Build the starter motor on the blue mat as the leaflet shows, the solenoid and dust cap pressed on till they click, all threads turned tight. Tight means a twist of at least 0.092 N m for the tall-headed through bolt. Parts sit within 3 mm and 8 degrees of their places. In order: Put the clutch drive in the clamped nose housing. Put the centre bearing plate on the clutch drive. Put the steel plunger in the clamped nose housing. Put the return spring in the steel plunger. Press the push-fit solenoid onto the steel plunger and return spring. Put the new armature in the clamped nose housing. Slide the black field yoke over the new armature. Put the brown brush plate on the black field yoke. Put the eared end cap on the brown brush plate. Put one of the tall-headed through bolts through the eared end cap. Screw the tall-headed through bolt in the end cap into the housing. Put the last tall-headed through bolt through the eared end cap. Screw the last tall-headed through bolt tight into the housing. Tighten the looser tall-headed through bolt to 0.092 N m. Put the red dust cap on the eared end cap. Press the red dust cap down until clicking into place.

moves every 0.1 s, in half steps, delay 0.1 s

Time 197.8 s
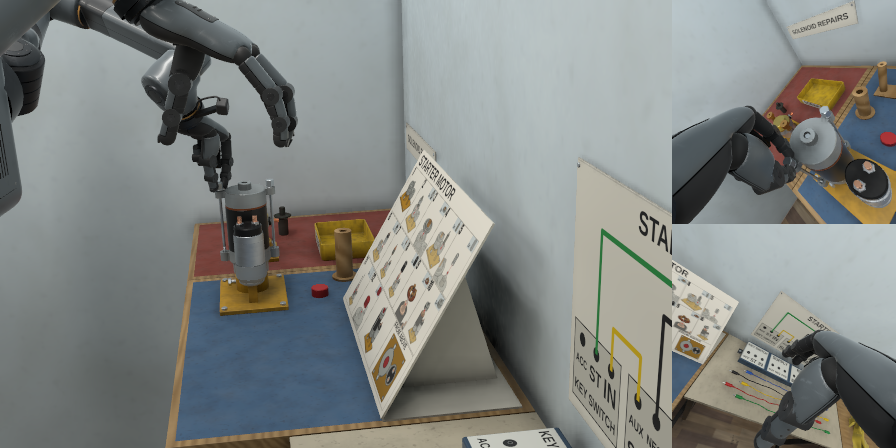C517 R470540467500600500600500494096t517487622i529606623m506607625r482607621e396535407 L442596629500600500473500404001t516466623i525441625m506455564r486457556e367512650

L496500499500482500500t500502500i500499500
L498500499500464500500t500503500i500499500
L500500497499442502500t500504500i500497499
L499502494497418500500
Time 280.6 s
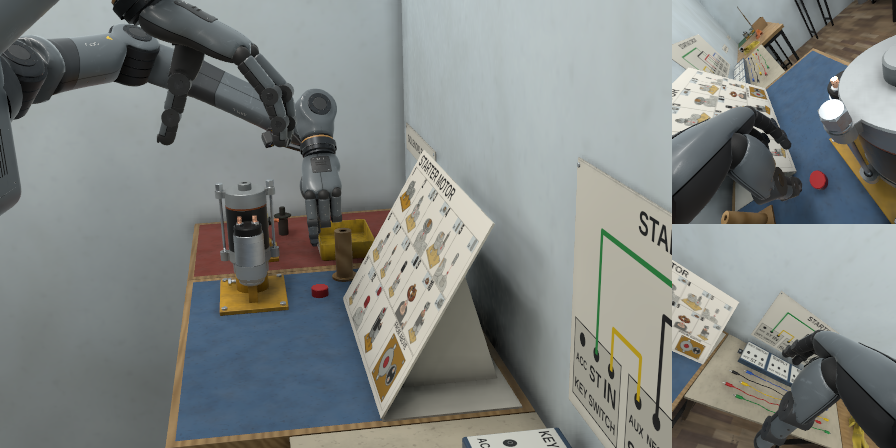C517 R470540467500600500600500494096t517487622i529606623m506607625r482607621e397535408 L486625622499600500487500599024t517482624i526426625m506456575r487460567e408546648

L501564498
L498546499
L497522500
L499506502
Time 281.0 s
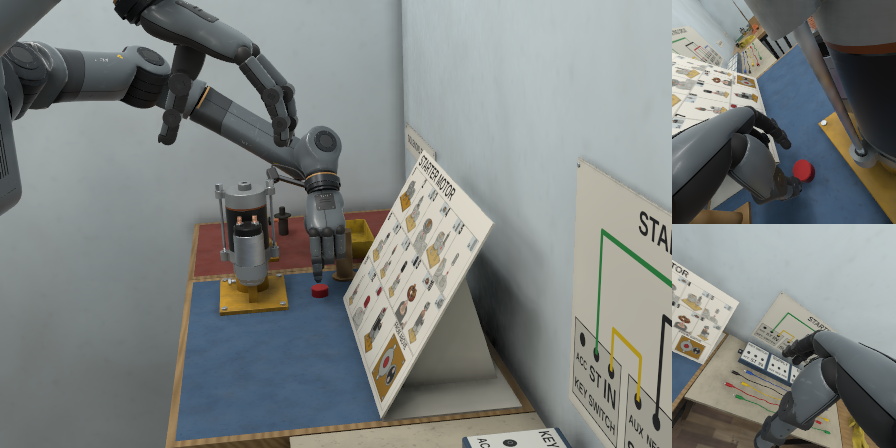C517 R470540467500600500600500494096t517487622i529606623m506607625r482607621e397535408 L486638622499600500487500599024t517482624i526426625m506456575r487460567e410552646

hold
hold
hold
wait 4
L502516501
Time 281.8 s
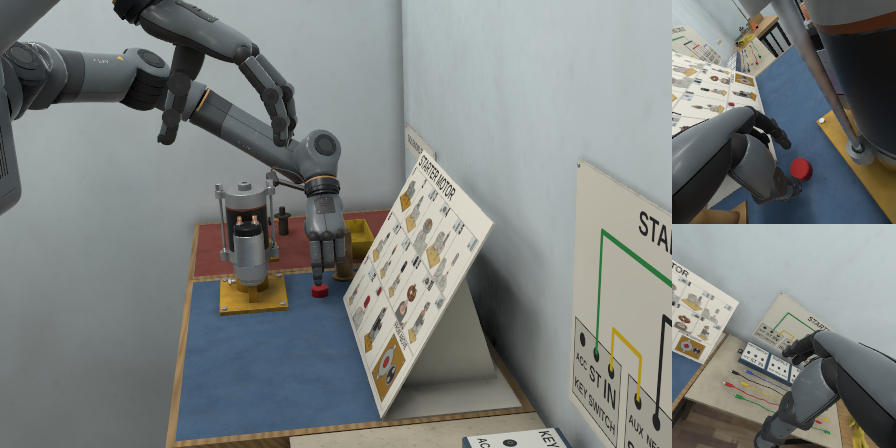C517 R470540467500600500600500494096t517487622i529606623m506607625r482607621e397535408 L486638622499600500487500599024t517482624i526426625m506456575r487460567e410552646

L503530502
L502534501
L500528500
L497518500
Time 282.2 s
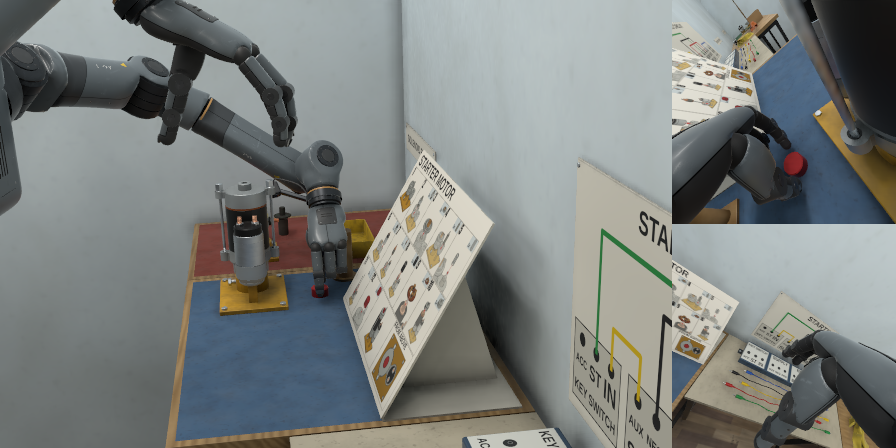C517 R470540467500600500600500494096t517487622i529606623m506607625r482607621e397535408 L486645622499600500487500599024t517482624i526426625m506456575r487460567e412556644

hold
hold
hold
Lt500496500i500502500
Lt500494500i500505500
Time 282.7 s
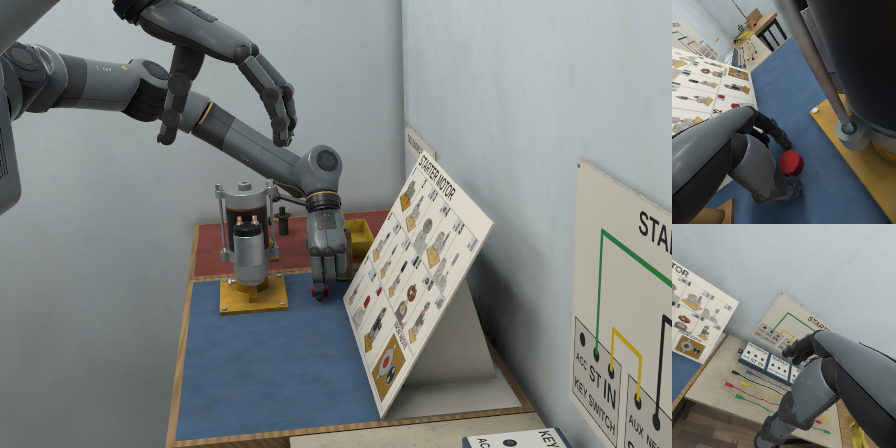C517 R470540467500600500600500494096t517487622i529606623m506607625r482607621e397535408 L486646622499600500487500599023t517481624i526426625m506456575r487460567e412556643

hold
Lt500494500i500505500
Lt500495500i500505500
Lt500495500i500505500
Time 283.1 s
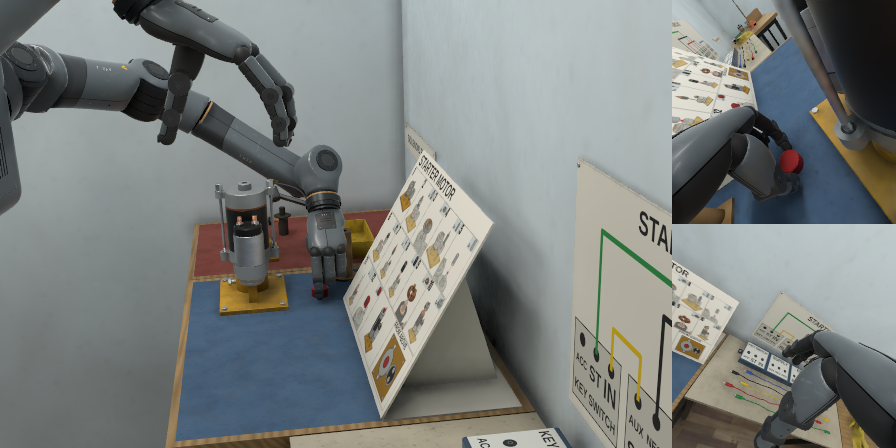C517 R470540467500600500600500494096t517487622i529606623m506607625r482607621e397535408 L486645622499600500487500599015t517476624i525432625m506456575r487460567e412556643

Lt500497499i500502500
Lt501493498i500505498m500500499r500499499
Lt501490497i499508497m500500497r500500497
Lt501492498i499507498
Lt501494499i500506499m500500497r500500497
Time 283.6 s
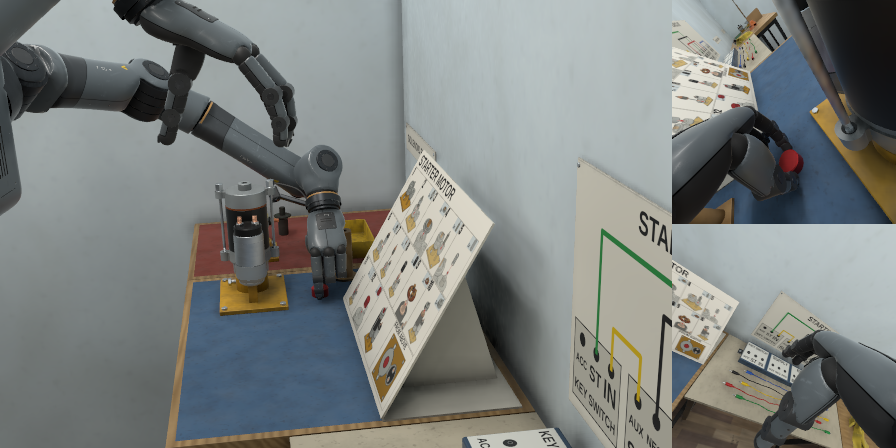C517 R470540467500600500600500494096t517487622i529606623m506607625r482607621e397535408 L486646622499600500487500599013t516474623i525432624m506456573r487460565e412556643

Lt501495499m500500497r500500497
Lm500500497r500500497
Lm500500497r500500497
hold
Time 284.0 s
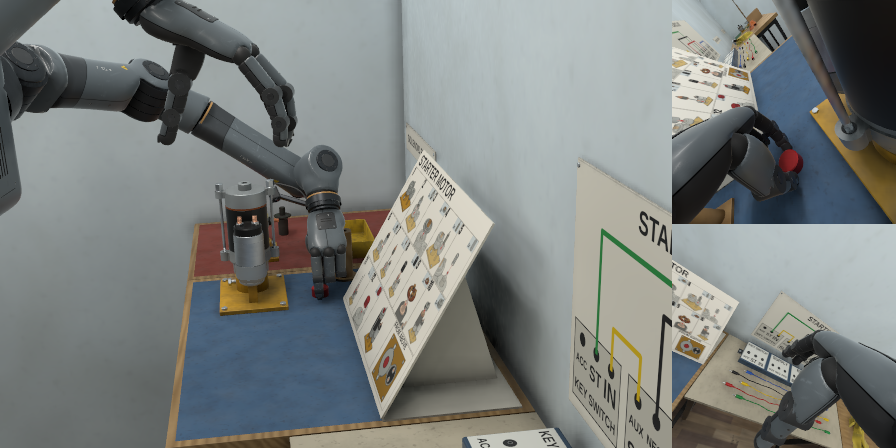C517 R470540467500600500600500494096t517487622i529606623m506607625r482607621e397535408 L486646622499600500487500599013t516474623i525432625m506456569r487460561e412556643

L500496500m500500497r500499498
L500476500
L500452500
L500428500m500499499r500499499
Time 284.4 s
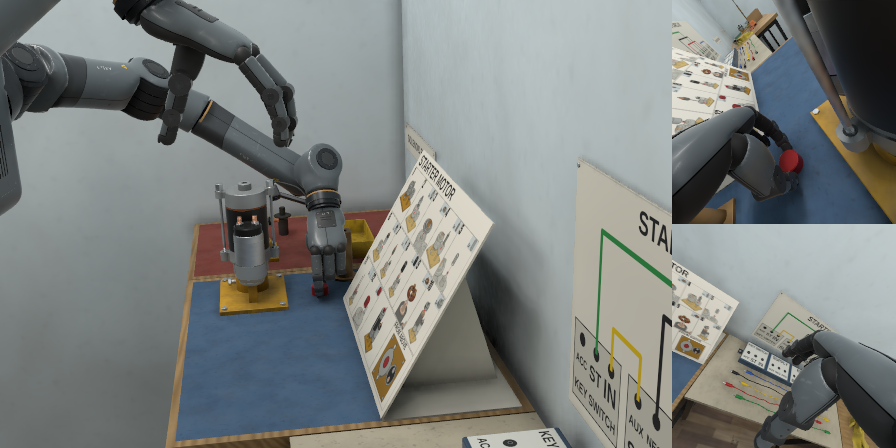C517 R470540467500600500600500494096t517487622i529606623m506607625r482607621e397535408 L486642622499600500487500599013t516474623i525432625m506456566r487459559e411553645

L497414500500502500500
L496406502
L494404501t502493499i499507498m500500499r500499499
L492402501t502492499i499508498
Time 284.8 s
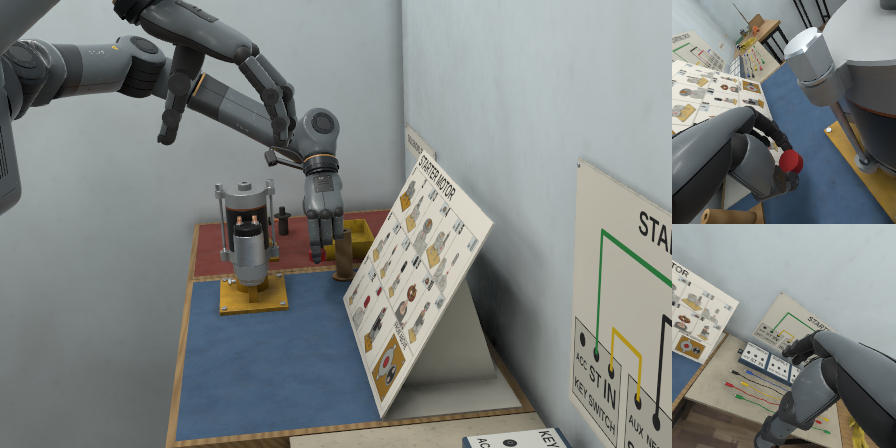C517 R470540467500600500600500494096t517487622i529606623m506607625r482607621e397535408 L486623622500600500488500599014t516474623i525432625m506455566r487458558e406542649

L488402503t502492498m500500498r500499499
L482404504499502502500
L475408506499504502500r500500499
L464412511500504500500
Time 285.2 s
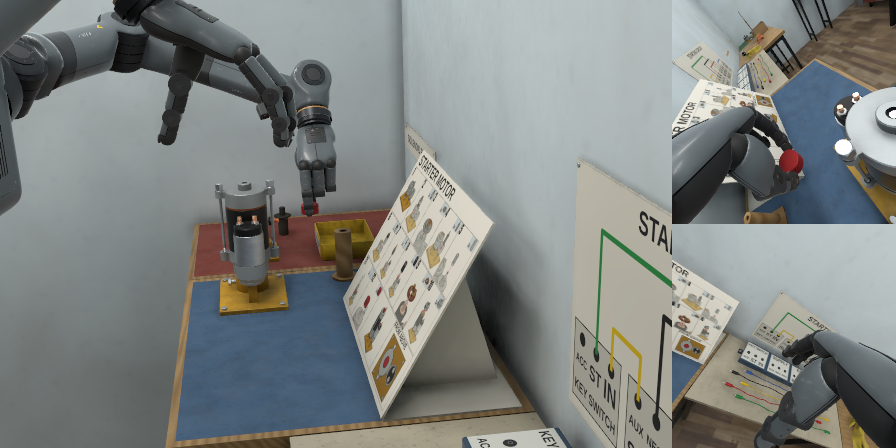C517 R470540467500600500600500494096t517487622i529606623m506607625r482607621e397535408 L482599623500600500490500599014t517474623i525432625m506455564r486457557e400532651

L450422513500504500500
L432444517500506500500
L416470522499508502500
L412490524499510502500
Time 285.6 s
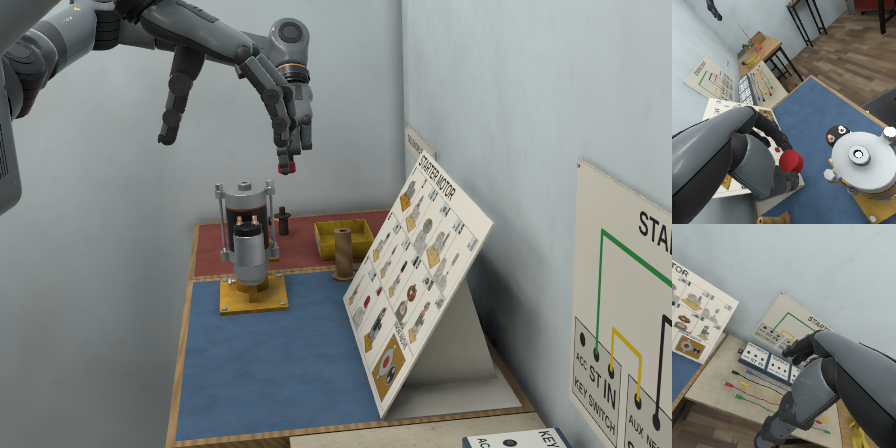C517 R470540467500600500600500494096t517487622i529606623m506607625r482607621e397535408 L470587626500600501493499600014t517474623i525432625m506455563r486457556e386521653

L422502522499508502500
L449518515499506502500
L478528506
L494522501
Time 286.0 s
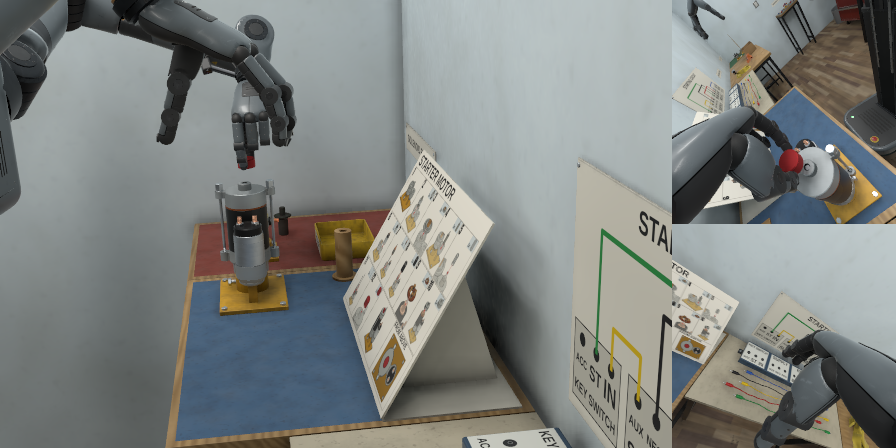C517 R470540467500600500600500494096t517487622i529606623m506607625r482607621e397535408 L455588630500600500498500600014t517474623i525432625m506455563r486457556e377516652

hold
hold
hold
L497508500499500502500
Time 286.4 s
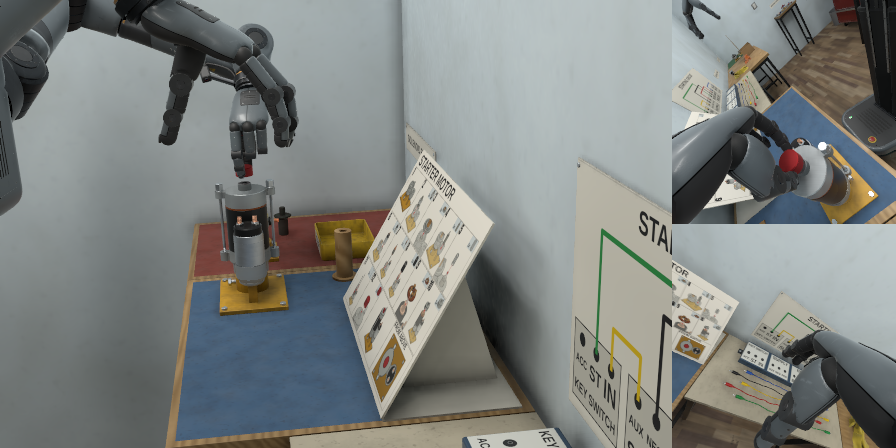C517 R470540467500600500600500494096t517487622i529606623m506607625r482607621e397535408 L455590630499600500499500600014t517474623i525432625m506455563r486457556e377516652

L498518499
L500520500499500502500
L500516500
L500516500
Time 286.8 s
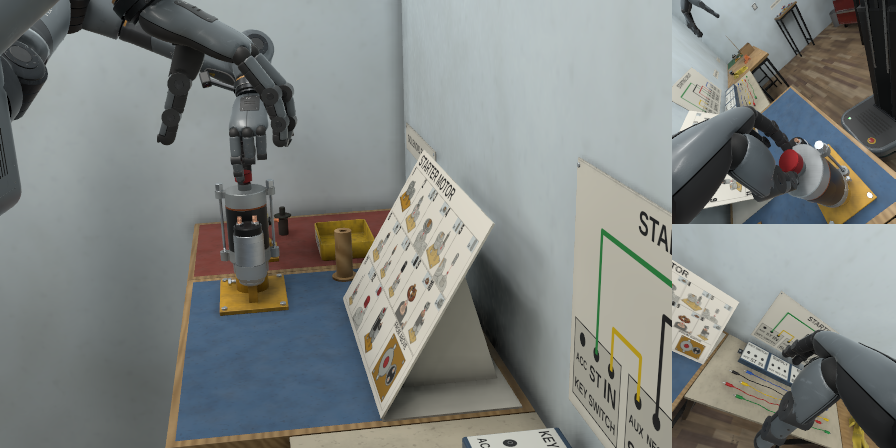C517 R470540467500600500600500494096t517487622i529606623m506607625r482607621e397535408 L455594630498600499499501600014t517474623i525432625m506455563r486457556e379517652

L498516499
L500512500
L500504500
hold
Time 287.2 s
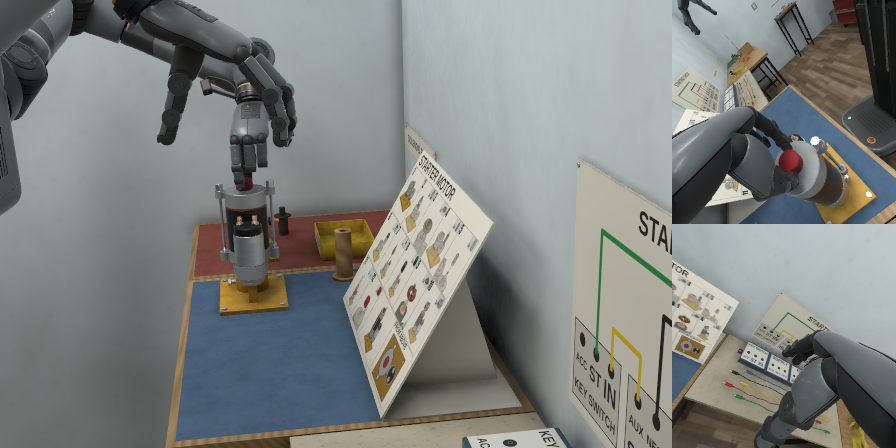C517 R470540467500600500600500494096t517487622i529606623m506607625r482607621e397535408 L455596630498600499499501600014t517474623i525432625m506455563r486457556e379518653

hold
Lt501494499i499506498
Lt500498500i500502500
Lt500501500i500499500
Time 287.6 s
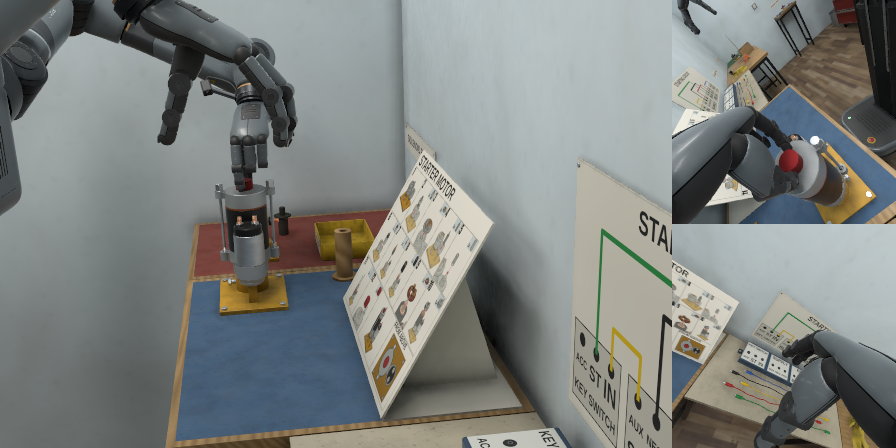C517 R470540467500600500600500494096t517487622i529606623m506607625r482607621e397535408 L455596630498600499499501600014t516475623i525432625m506455563r486457556e379518653

Lt500501500i500499500
Lt500502500i500498500
Lt500502500i500498500
Li500498500
